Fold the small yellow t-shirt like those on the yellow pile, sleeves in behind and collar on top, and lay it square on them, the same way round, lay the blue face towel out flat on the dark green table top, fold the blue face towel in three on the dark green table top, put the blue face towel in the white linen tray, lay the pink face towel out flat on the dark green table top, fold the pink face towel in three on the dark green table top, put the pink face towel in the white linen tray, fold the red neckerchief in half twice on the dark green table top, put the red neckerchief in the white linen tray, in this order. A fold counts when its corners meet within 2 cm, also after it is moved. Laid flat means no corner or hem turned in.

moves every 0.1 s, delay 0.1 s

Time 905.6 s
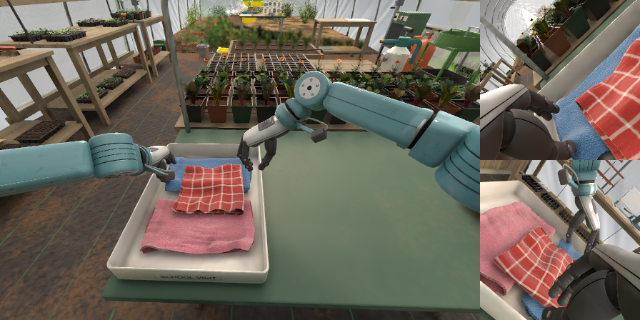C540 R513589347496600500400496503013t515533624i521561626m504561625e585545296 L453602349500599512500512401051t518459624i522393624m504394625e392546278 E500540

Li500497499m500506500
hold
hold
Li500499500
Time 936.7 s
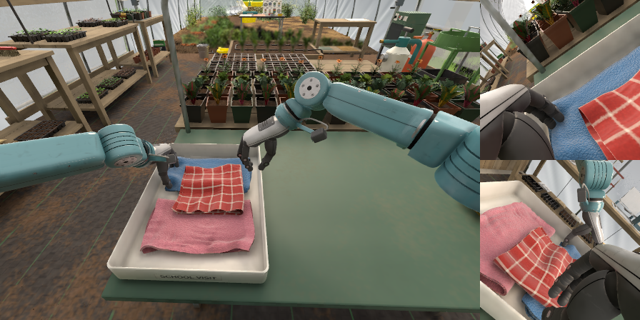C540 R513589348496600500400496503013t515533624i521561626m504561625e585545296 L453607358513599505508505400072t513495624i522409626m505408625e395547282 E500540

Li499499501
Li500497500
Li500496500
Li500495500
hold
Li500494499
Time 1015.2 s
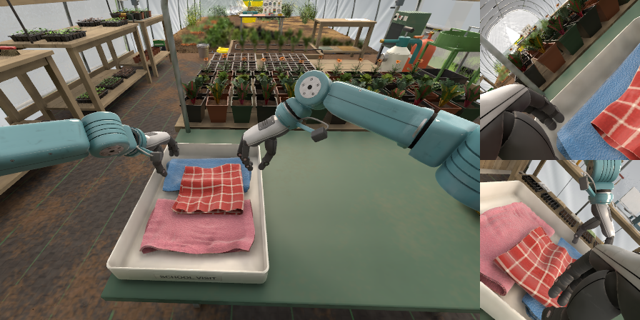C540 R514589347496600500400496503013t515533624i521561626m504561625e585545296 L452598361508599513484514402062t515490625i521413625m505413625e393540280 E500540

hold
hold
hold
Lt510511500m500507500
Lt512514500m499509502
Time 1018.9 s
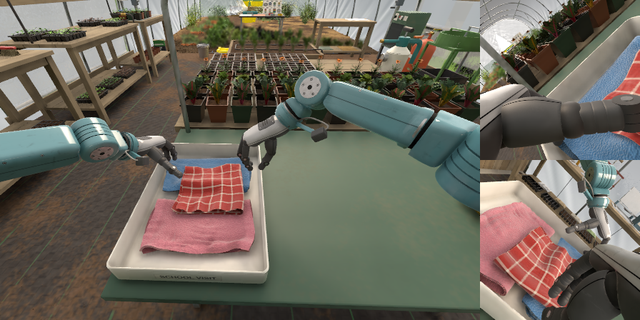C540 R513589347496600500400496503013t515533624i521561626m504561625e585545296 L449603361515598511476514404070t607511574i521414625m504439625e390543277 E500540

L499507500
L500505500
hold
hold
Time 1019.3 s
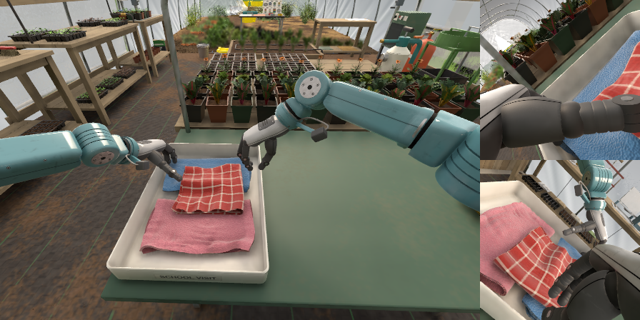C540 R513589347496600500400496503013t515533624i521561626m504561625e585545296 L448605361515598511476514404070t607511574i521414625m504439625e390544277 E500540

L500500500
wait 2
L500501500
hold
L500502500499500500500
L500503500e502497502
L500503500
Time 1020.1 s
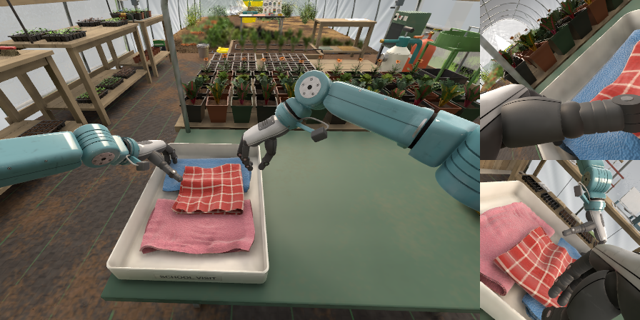C540 R513589347496600500400496503013t515533624i521561626m504561625e585545296 L448606361515598511476514404070t607511574i521414625m504439625e391544278 E500540

L500502500
L500503500
L500502500
hold
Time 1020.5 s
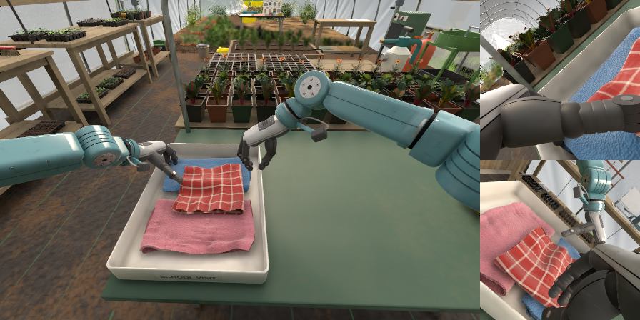C540 R514589347496600500400496503013t515533624i521561626m504561625e585545296 L448607361515598510476514404070t607511574i521414625m504439625e391544278 E500540

hold
L500502500
hold
L499502500501500500500
L499502499
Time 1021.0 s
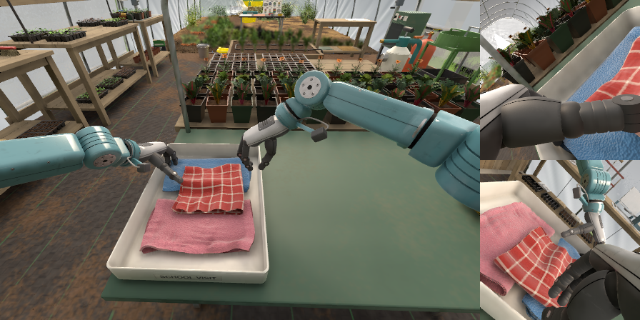C540 R513589347496600500400496503013t515533624i521561626m504561625e585545296 L448607361515598510476514404070t607511574i521414625m504439625e391544278 E500540

L499502499501500500500
L499502500501501500500
L499502500501501500500
hold
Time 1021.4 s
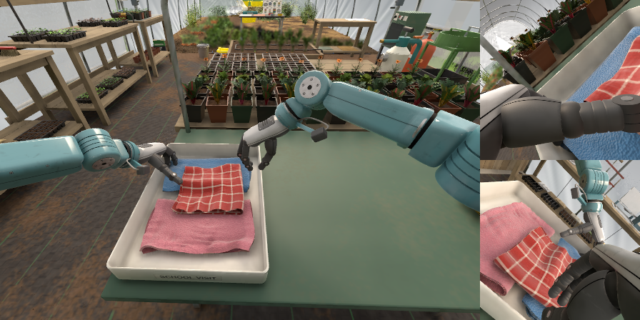C540 R513589347496600500400496503013t515533624i521561626m504561625e585545296 L448608361516598512475516404070t607511574i521413625m504439625e390545277 E500540

hold
Li500492500
hold
Li500493500
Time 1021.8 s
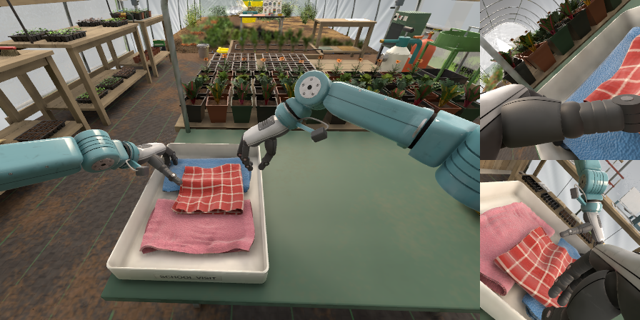C540 R513589347496600500400496503013t515533624i521561626m504561625e585545296 L448608361516598513475516405072t607511574i521410626m505439625e390545277 E500540

Li500495500
hold
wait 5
L500501500499500501500
L500501501498500501500
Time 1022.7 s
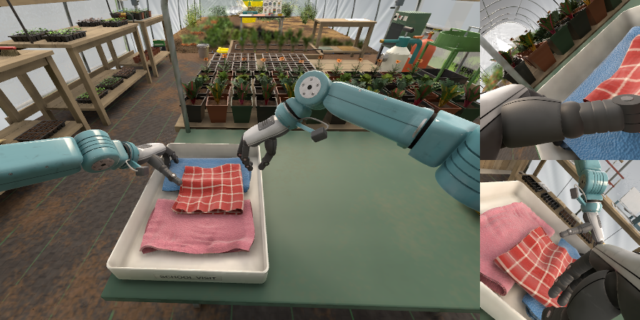C540 R513589347496600500400496503013t515533624i521561626m504561625e585545296 L448608361515598513475516405075t607511574i521404626m505439625e390545277 E500540

L501501501497499501500
L501501501497499501500
L500501501497500501500
L500501501497500501500
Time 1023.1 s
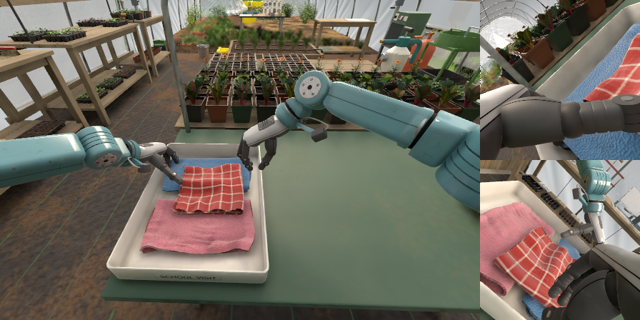C540 R513589347496600500400496503013t515533624i521561626m504561625e585545296 L448608361514599509475512404075t607511574i521404626m505439625e391544278 E500540

L500501500497500501500
L500501500498500501500
hold
L500502501499500501500
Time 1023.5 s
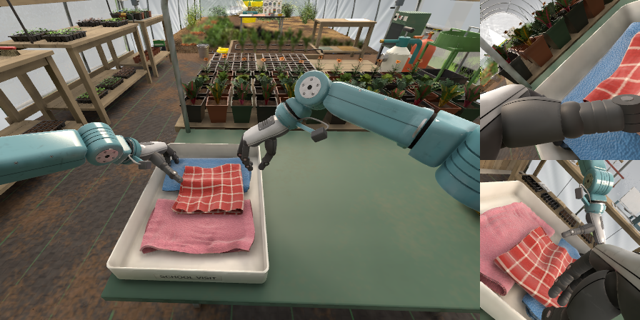C540 R513589347496600500400496503013t515533624i521561626m504561625e585545296 L448608361513599506475509404075t607511574i521403626m505439625e392543279 E500540

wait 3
Li500495499
hold
hold
Li500497499
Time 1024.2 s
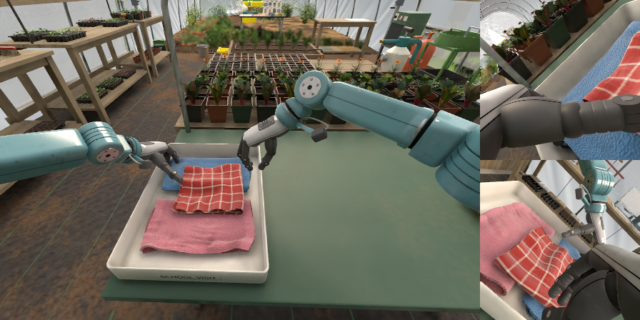C540 R513589347496600500400496503013t515533624i521561626m504561625e585545296 L448608361512599506475509404076t607511574i522401625m505439625e393543280 E500540

Li499497500
hold
Li500497499
Li500493498
hold
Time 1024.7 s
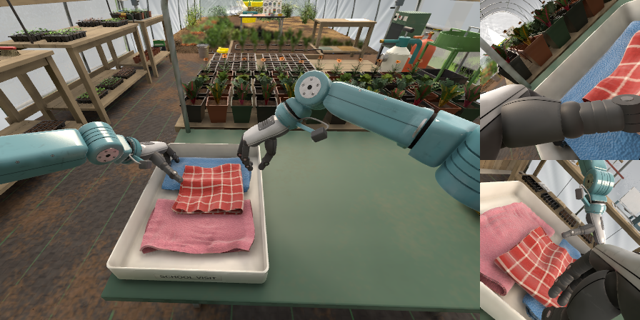C540 R513589347496600500400496503013t515533624i521561626m504561625e585545296 L448608361512599506475509404077t607511574i521399625m505439625e393543280 E500540

Li500496499
Li500498499
hold
L500500500
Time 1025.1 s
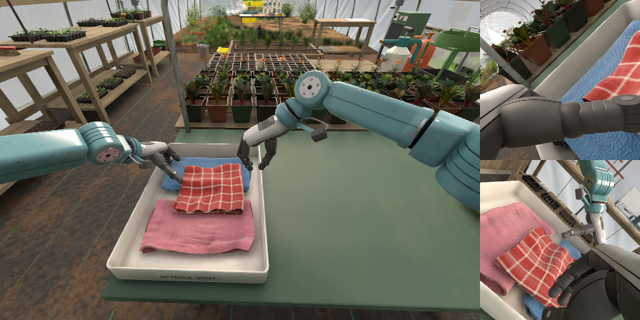C540 R513589347496600500400496503013t515533624i521561626m504561625e585545296 L448608361512599506475509404080t607511574i521393624m505439625e393543280 E500540

L501495500
L502489499
L504483496500497501500
L505479492499495502500
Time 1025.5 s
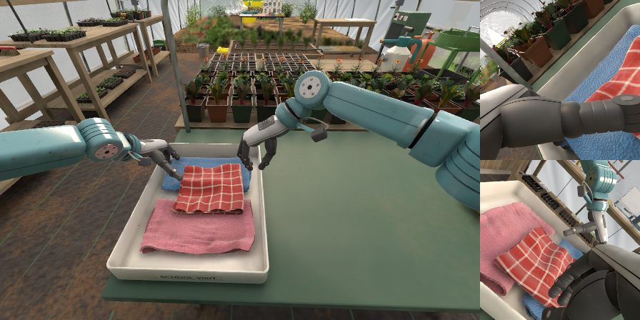C540 R513589347496600500400496503013t515533624i521561626m504561625e585545295 L448605361512599506476508403079t607511574i521394624m505439625e392542279 E500540

L507481486499495502500
L508485482499495502500
L507490479499495503500e498489497
L506494477498495503500
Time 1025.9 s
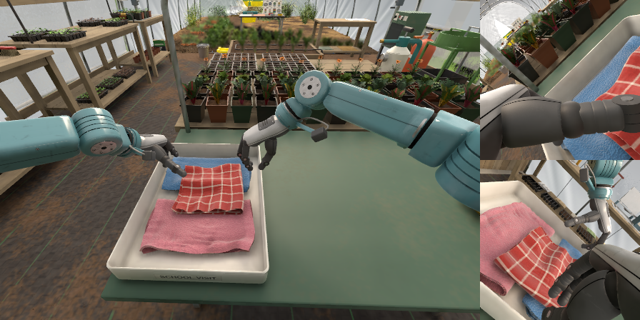C540 R514589347496600500400496503013t515533624i521561626m504561625e585545296 L451597354508600505483507402079t607511574i521394624m505439625e391539278 E500540

L505497475498495503500
L504499474498495503500
L504498475498496503500
L504498475498496503500
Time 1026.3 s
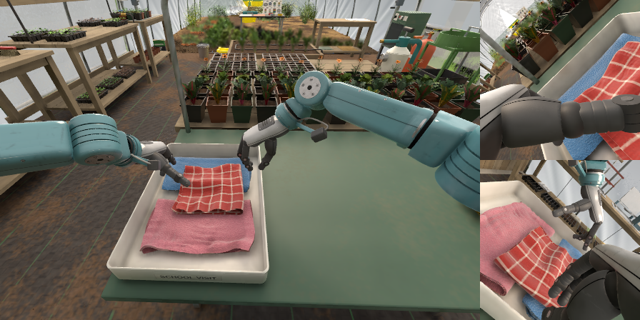C540 R513589347496600500400496503013t515533624i521561626m504561625e585545296 L453596344503600504490504401079t607511574i521394624m505439625e389536276 E500540

L503500475498496502500
L503501475498496501500
L503503476498496501500e498497498
L503505479498496501500
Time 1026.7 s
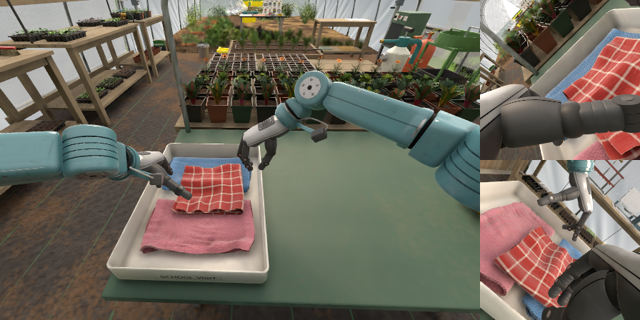C540 R513589347496600500400496503013t515533624i521561626m504561625e585545296 L454596333501600501496501400079t607511574i521394624m505439625e388536275 E500540

L502506485
L501505490499498500500
L500503495
hold
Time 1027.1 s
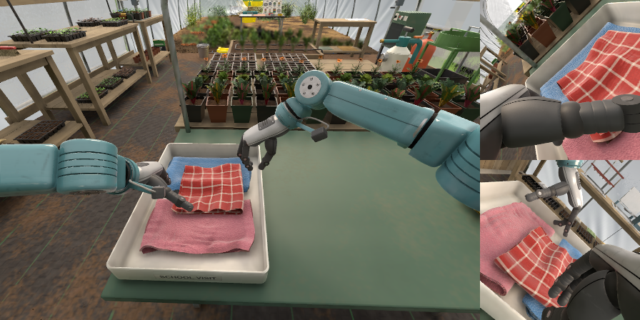C540 R514589347496600500400496503013t515533624i521561626m504561625e585545296 L455598327500600500500500400080t607511574i521394624m505439625e388535274 E500540

hold
Li500501501m500491500
Lm500489501
Lm500484504
Lm500483503
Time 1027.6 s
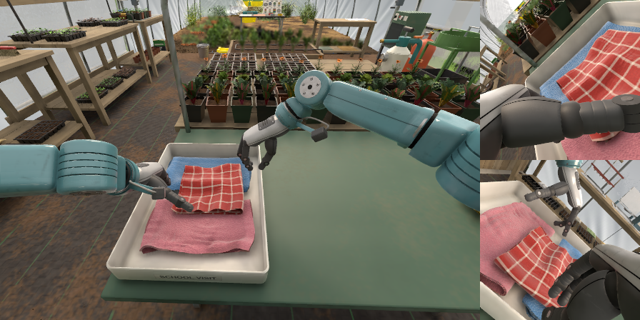C540 R514589347496600500400496503013t515533624i521561626m504561625e585545295 L455598327500600500500500400082t607511574i521395624m504432625e388536274 E500540

Lm500484502
Lm500486500
Lm500487499
Lm500488498
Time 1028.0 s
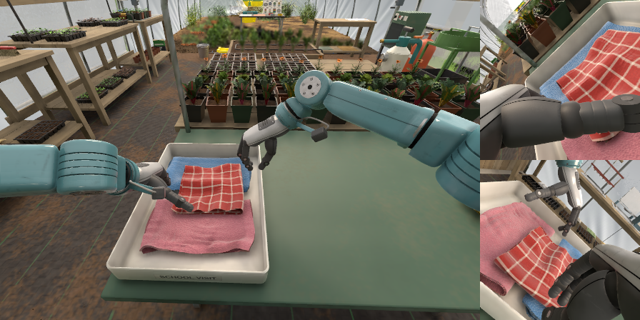C540 R513589347496600500400496503013t515533624i521561626m504561625e585545295 L455598327500600500500500400092t607511574i521395624m504413629e388535274 E500540

Lm500488497
Lm500490498
hold
Lm500497499
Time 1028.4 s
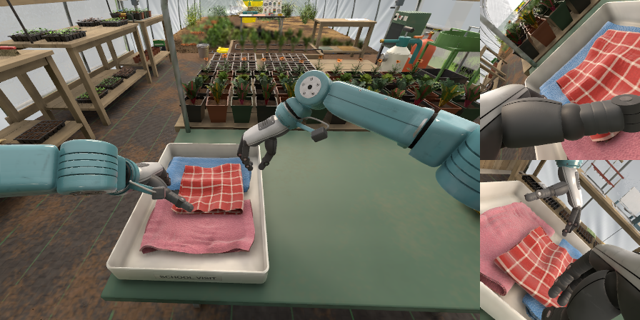C540 R513589347496600500400496503013t515533624i521561626m504561625e585545295 L455598327500600500500500400096t607511574i521395624m504398626e388535274 E500540

L500501499
L500503499
L499505498
L499507498
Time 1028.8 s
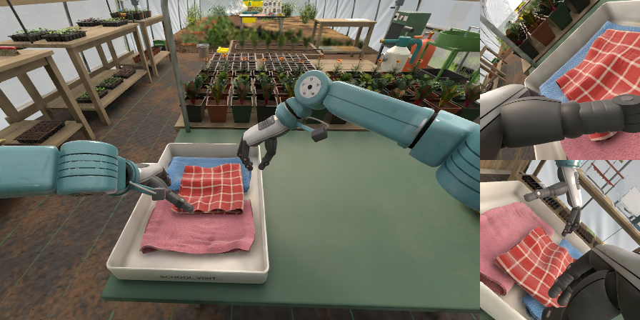C540 R513589347496600500400496503013t515533624i521561626m504561625e585545296 L455599326500600500500500400096t607511574i521395624m504395625e388536274 E500540

L499509497
L499511498
L500511499
L500510500
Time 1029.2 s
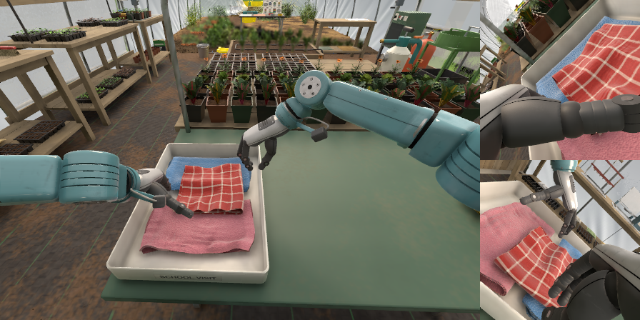C540 R513589347496600500400496503013t515533624i521561626m504561625e585545295 L454602325500600500500500400096t607511574i521395624m504395625e387538274 E500540

L500509500
L500508500
L500505500
L500502500
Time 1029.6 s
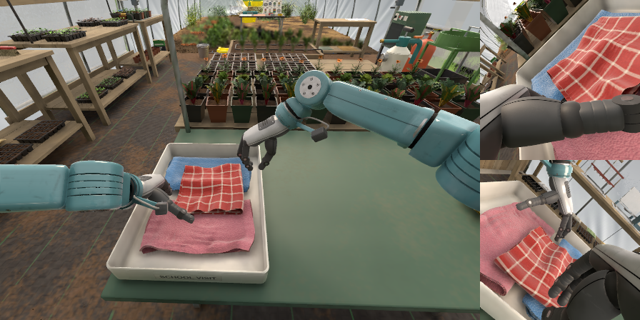C540 R513589347496600500400496503013t515533624i521561626m504561625e585545295 L454606325500600500500500400096t607511574i521395624m504395625e388540274 E500540

hold
hold
L500500501
L500500503
L500500504
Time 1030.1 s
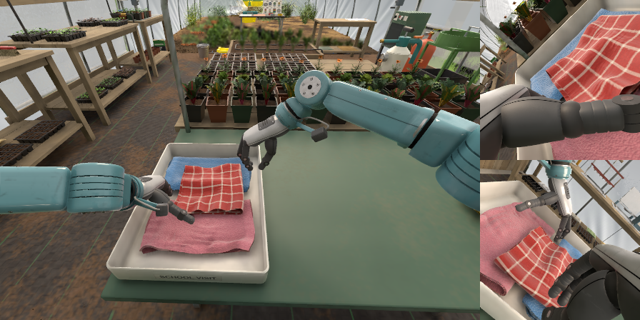C540 R513589347496600500400496503013t515533624i521561626m504561625e585545295 L454607325500600500500500400096t607511574i521395624m504395625e388540275 E500540

L500500504
L500500504
L500500505
L500500505
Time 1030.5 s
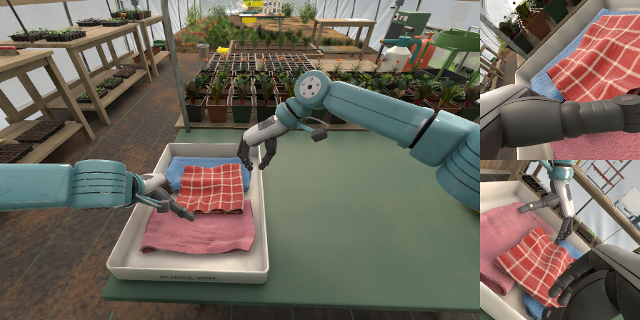C540 R513589347496600500400496503013t515533624i521561626m504561625e585545295 L454607327500600500500500400096t607511574i521395624m504395625e388540275 E500540

L500500505
L500500504e501496501
L500500504
L500500503
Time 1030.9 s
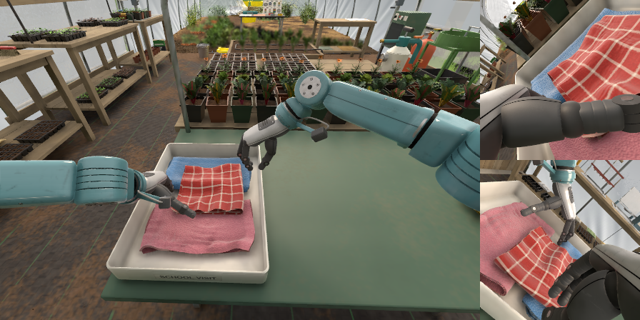C540 R514589347496600500400496503013t515533624i521561626m504561625e585545295 L454607329500600500500500400096t607511574i521395624m504395625e389540276 E500540

L500501502
hold
hold
hold
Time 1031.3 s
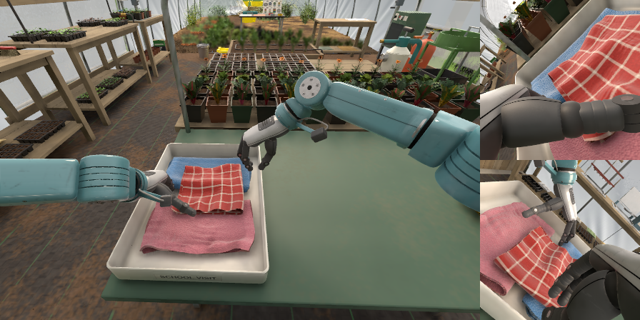C540 R513589347496600500400496503013t515533624i521561626m504561625e585545296 L454607330500600500500500400096t607511574i521395624m504395625e389540276 E500540

L500498499t476506526i500502501m500506500
L500495498t445503544i500508501m500512500
L500492498t416491545i500509501m500513500
L500490499t431485526i500511500m500512500
L500489500500501500500i500510499m500512500
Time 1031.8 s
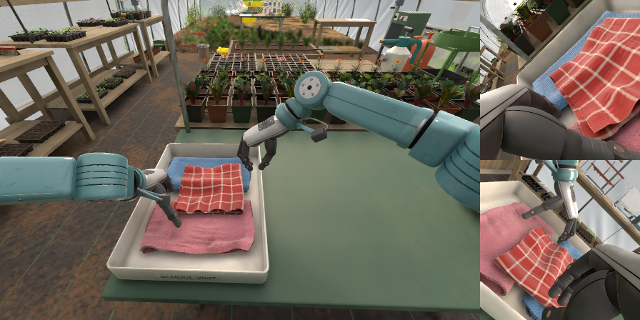C540 R513589347496600500400496503013t515533624i521561626m504561625e585545296 L454605330500600500500500400096t555515616i521403626m504405625e389539276 E500540

L500488502500503500500t486495500i500511499m500512500
L500489503500503500500t496498499i500512500m500512500
L499490504500502500500t499493499i500513500m500512500
L499490505500502500500t500488500i500513500m500512500
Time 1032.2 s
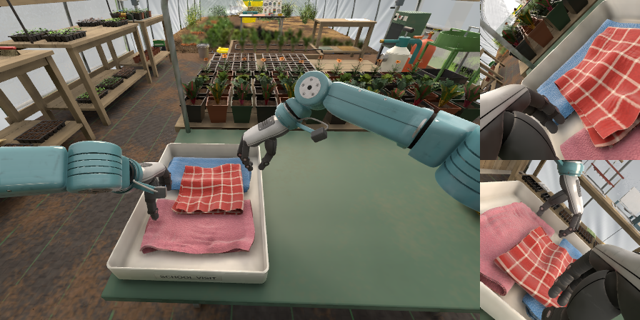C540 R513589347496600500400496503013t515533624i521561626m504561625e585545296 L454601330500600500497500400069t515502624i521416625m504420625e388537275 E500540

L499490506500502500500t500487500i500512500m500512500
L499493508501503500500t500487500i500511500m500505500
L499495509501504500500t500487500i500504500m500505500
L499498509501505500500t500488500i500505500
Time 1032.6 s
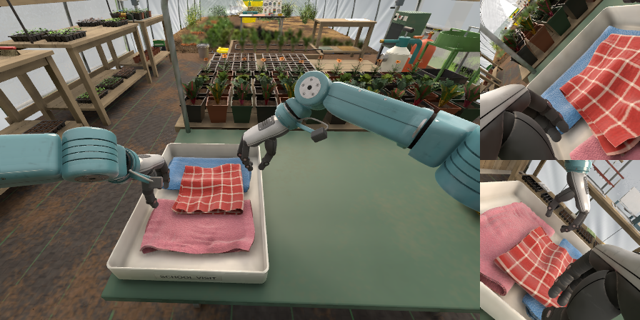C540 R513589347496600500400496503013t515533624i521561626m504561625e585545296 L454597333500600500494500400040t515488624i521432625m504434625e388535274 E500540

L499500510502506500500t500489500
L499501510503506500500t500489500
L498501511503505499500t501494499i500505499m500503499
L498501511502505499500t500499500i500501500m500501500e499498499
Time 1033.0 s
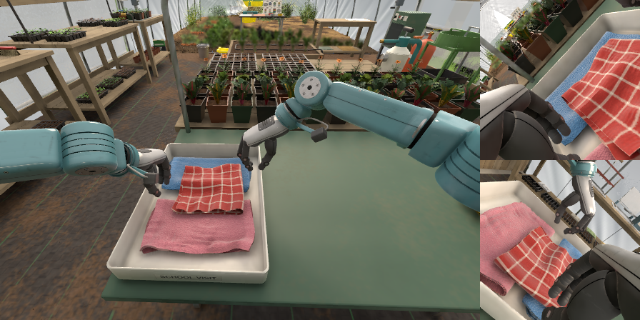C540 R513589347496600500400496503013t515533624i521561626m504561625e585545296 L454596337500600503486503401023t515474624i521436625m504436625e388536274 E500540

L498501511502505500500t500499500
L499501510502504500500t500492498i500504499m500502499
L499502509501503500500t500499500i500499500m500499500
L500501507501503500500t500498500i500501500m500501500
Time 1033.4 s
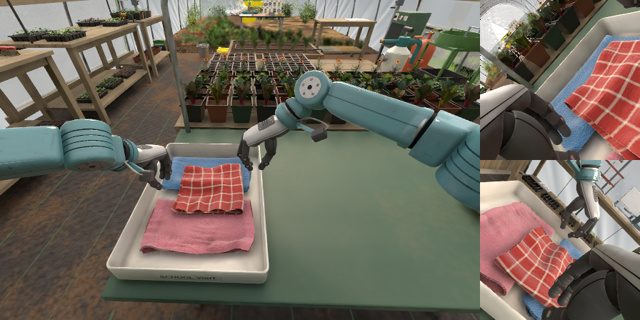C540 R513589347496600500400496503013t515533624i521561626m504561625e585545295 L453597342501600506479506402017t515470624i521439625m504438625e388536274 E500540

L500501505t500502501i500497501m500498501
Lt500501501
Li500498500
Li500499500
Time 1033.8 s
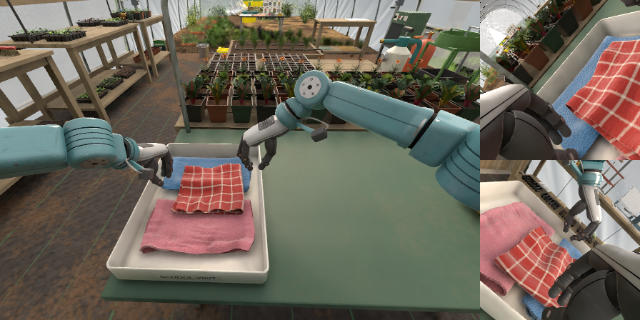C540 R514589347496600500400496503013t515533624i521561626m504561625e585545296 L453597344501600507476507403018t515470624i521437625m504437625e388536275 E500540

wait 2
L500502499502500499500
L500503499505499499500
L500505498508498498500
L500506498510497498500
